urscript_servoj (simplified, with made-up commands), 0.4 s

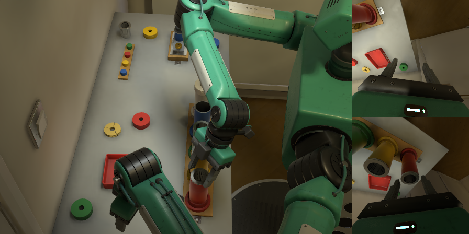R joints 101 -9 -90 111 -101 78 -105, 345 218 152, 24 27 -93, -74 67 0, 59. L joints 121 79 -105 121 98 -91 28, 474 399 210, 17 -4 -99, 25 97 0, 71. Torso joints 543. Camera 267 815 1085, 15 -63 -76, -97 -24 1
right: servoj([1.7683, -0.1492, -1.5672, 1.9418, -1.7561, 1.3689, -1.8354])
right: rq_move(118)
left: servoj([2.1068, 1.3726, -1.8271, 2.1138, 1.7153, -1.5952, 0.4848])
left: rq_move(92)
set_torso([0.543])

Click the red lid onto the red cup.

right: servoj([1.7813, -0.1322, -1.5478, 1.9457, -1.7341, 1.3780, -1.8506])
right: rq_move(112)
left: servoj([2.1068, 1.3720, -1.8270, 2.1142, 1.7152, -1.5953, 0.4857])
